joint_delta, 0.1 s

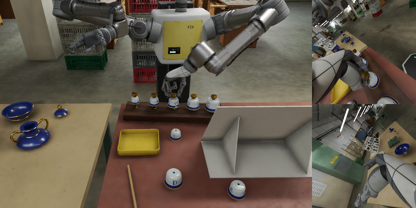R joints 29 108 -4 144 -141 96 8, 503 -448 1226, 100 -3 -6, -4 -98 -18, 104, tips 9 -10 133, 26 112 135, 7 113 135, -11 44 71. L joints 109 36 -112 98 -26 32 113, 481 -109 981, -1 0 -100, 29 96 0, 17, tips 16 -33 134, 26 -66 135, 7 -66 135, -11 -46 60. Torso joints 676. Base. Camera 1397 -292 1505, -84 9 -53, 11 99 -1

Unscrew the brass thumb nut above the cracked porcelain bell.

R500499500500500501499500t500500500i500500500r500500500 L502497500496499509495501t500501500i500499500m500499500r500500500 B500500500
